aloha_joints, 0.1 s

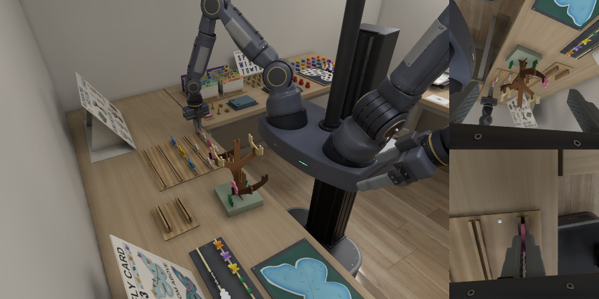R joints 48 31 -4 113 -29 22 -110, 280 -476 36, -1 0 -100, -100 9 1, 4. L joints -8 -6 -52 112 18 80 -125, 282 327 314, 18 -66 -73, 97 26 0, 110. Torso joints 579. Base. Camera 816 547 731, -45 -68 -58, -82 57 -4
[-0.136, -0.112, -0.905, 1.962, 0.318, 1.393, -2.180, 1.00, 0.842, 0.549, -0.074, 1.979, -0.514, 0.383, -1.919, 0.03, 0.579, 0.000, 0.000, 0.000]

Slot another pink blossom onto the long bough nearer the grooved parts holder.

[-0.135, -0.111, -0.905, 1.962, 0.318, 1.393, -2.181, 1.00, 0.842, 0.510, -0.062, 1.991, -0.505, 0.413, -1.925, 0.00, 0.579, 0.000, 0.000, 0.000]
